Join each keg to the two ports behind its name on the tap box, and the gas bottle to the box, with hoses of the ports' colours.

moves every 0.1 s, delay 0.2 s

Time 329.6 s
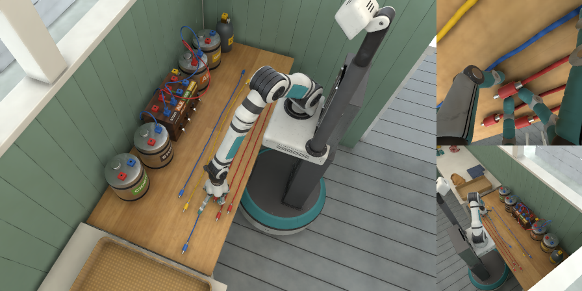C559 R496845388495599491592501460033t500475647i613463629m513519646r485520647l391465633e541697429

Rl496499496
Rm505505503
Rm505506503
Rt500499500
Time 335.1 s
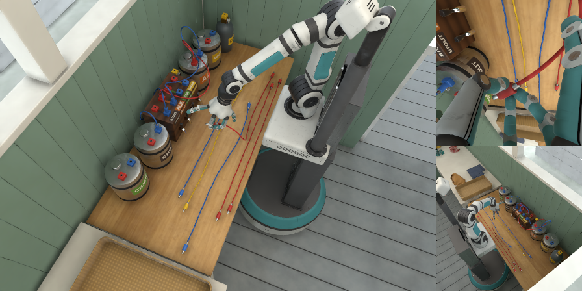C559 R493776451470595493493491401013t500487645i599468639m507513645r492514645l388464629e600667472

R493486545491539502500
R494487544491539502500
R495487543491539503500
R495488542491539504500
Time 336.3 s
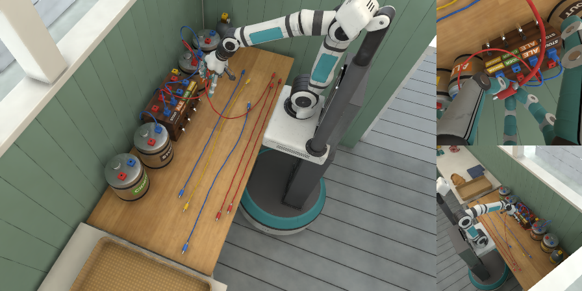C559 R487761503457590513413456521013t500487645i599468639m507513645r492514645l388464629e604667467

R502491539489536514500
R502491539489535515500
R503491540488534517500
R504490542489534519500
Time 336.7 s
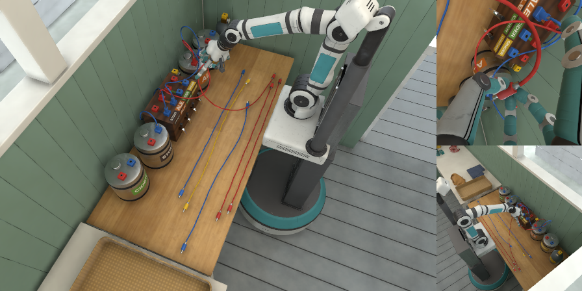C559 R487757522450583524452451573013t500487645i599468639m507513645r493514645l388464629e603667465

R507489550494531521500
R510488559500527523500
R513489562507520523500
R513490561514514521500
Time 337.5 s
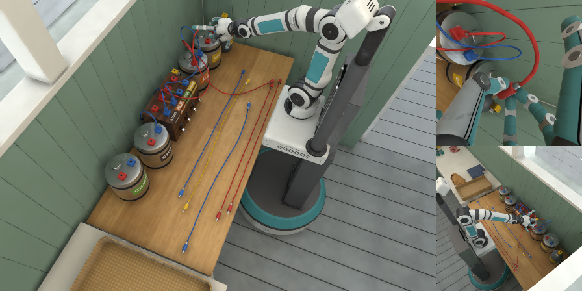C559 R493748566435546561536448578013t500487645i599467639m507513645r493514645l388464629e595667468

R508501532490506528500
R507503533486507533500
R504509533485507532500
R496526532487506525500
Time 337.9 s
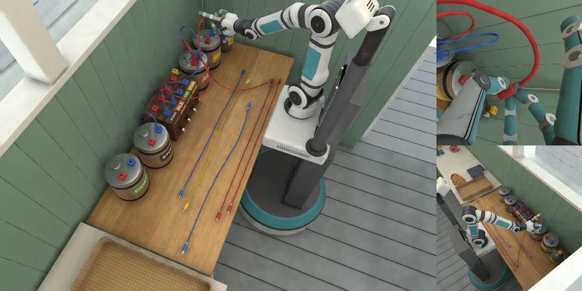C559 R497748580428526564557470576013t500487645i599467639m507513645r493514645l388464629e587667478

R488542529491504517500
R481554525496502508500
R480556520
R482549515
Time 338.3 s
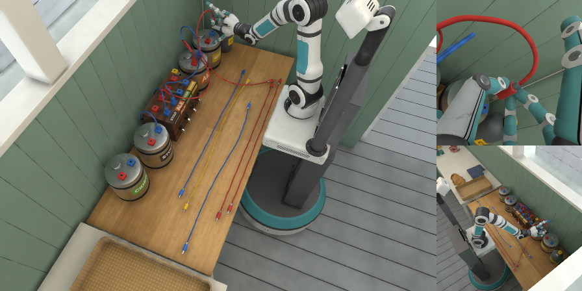C559 R494760593426513566567503574013t500487645i599467639m507513645r493514645l388464629e573675501

R487538512
R491528508
R494519505
R497509502
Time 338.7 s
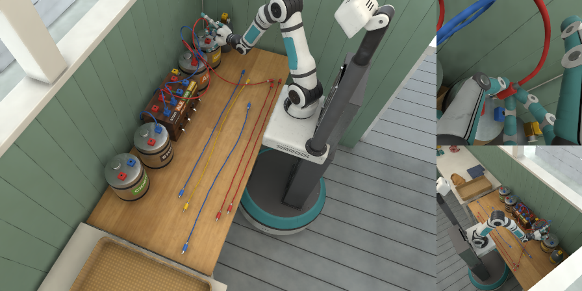C559 R487778600426513566567504574013t500487645i599467639m507513645r493514645l388464629e563684514

R499502500
hold
hold
hold
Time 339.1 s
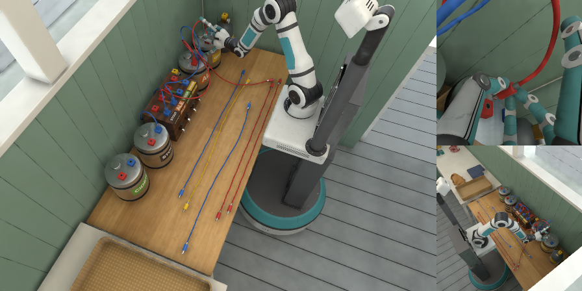C559 R485784601426513567567503574013t500487645i599467639m507513645r493514645l388464629e560688518

hold
R501498499
R502498499
hold
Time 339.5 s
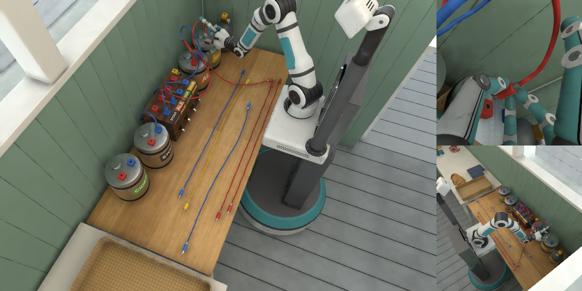C559 R485784601426513567567503574013t500487645i599467639m507513645r493514645l388464629e560688518

R501499499
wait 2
R503503500500504500500
R506509502500508500500
R505512502499507499500
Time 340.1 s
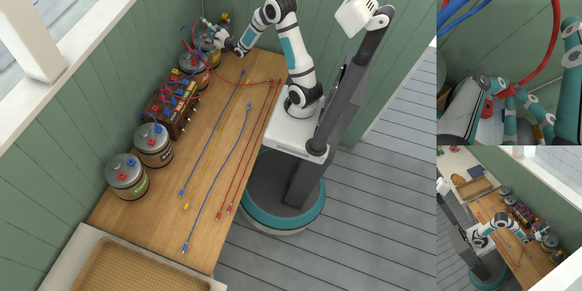C559 R485784601427513567568503573013t500487645i599467639m507513645r493514645l388464629e560688518

R503510501499504500500
R501507500
R501505499
R501503499
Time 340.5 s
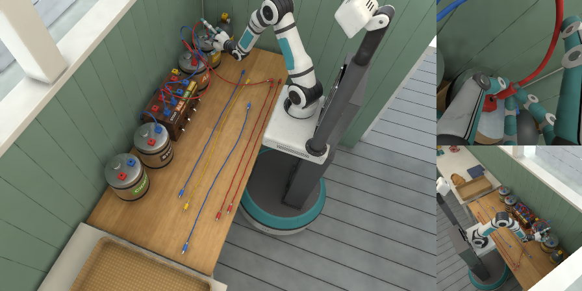C559 R487788602432514572573504568013t500487645i599467639m507513645r493514645l388464629e558689518

R501503499
hold
R501502500
hold
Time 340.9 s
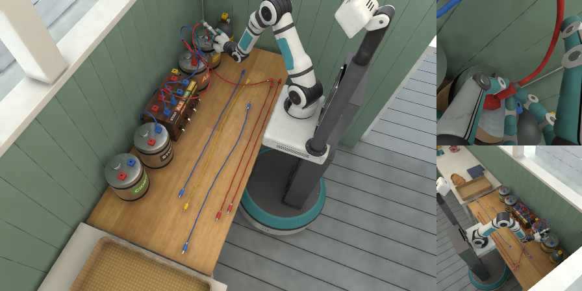C559 R487790602433513573574504568013t500487645i599467639m508513645r493514645l388464629e556691520

hold
R501503499
R501504499
R501505499500500499500
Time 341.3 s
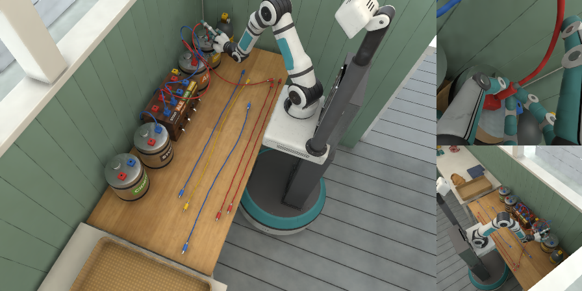C559 R487790602433513573574504568013t500487645i599467639m508513645r493514645l388464629e556691520

R501506500
hold
R502505500
hold
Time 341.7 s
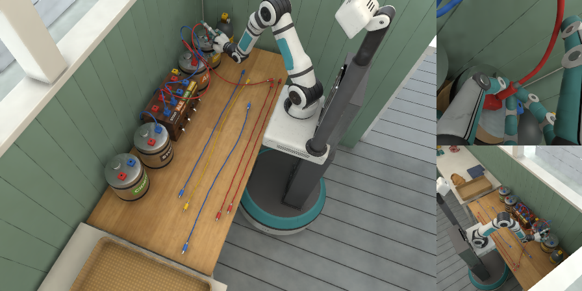C559 R486791602433513573574503568013t500487645i599467639m509512645r494514645l388464629e556692520

hold
hold
hold
R502505501498500500500
R502506501496500500500
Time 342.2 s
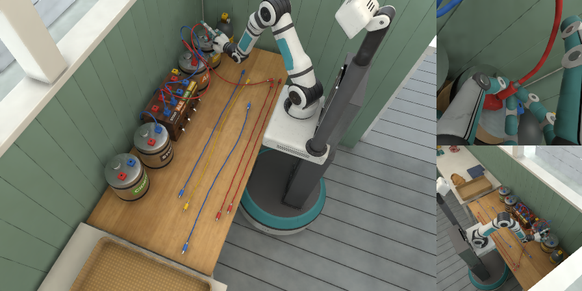C559 R486791602433513573574503568013t500486645i599467639m509512645r495514645l388464629e556692520

R502506500498500498500
R501505500501500496500
R502505499503500498500
R503505499503500501500
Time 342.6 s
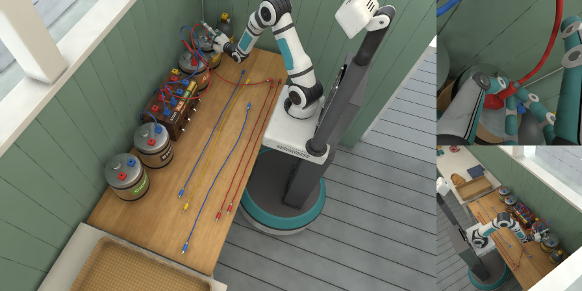C559 R486791602433514572573503568013t500486645i599467639m509512645r495514645l388464629e556691520

R503505499501500503500
R503505500498501503500
R502505500497501500500
R502504500498500497500
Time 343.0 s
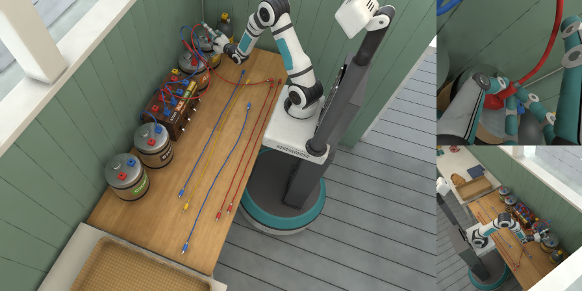C559 R487791602432510573574504568013t500486645i599467639m509512645r495514645l388464629e555693521

hold
hold
Rt500519485m492488490r504489492
Rt500490497m506508500r494508500
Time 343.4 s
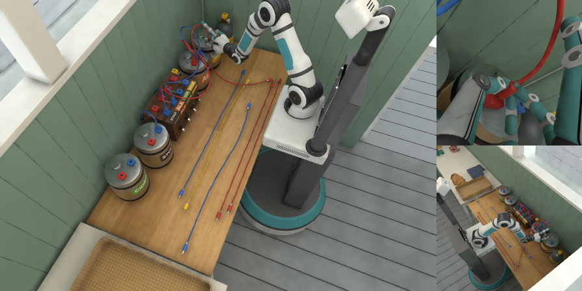C559 R487791602432512573574504568013t500486645i599467639m509512645r495514645l388464629e555692521

Rt500487497
Rt500487496m505508499r494508499
Rt500488501m506509499r493508499
Rt500498503m503505500r492507499
Rt500503504m501502501r489509501
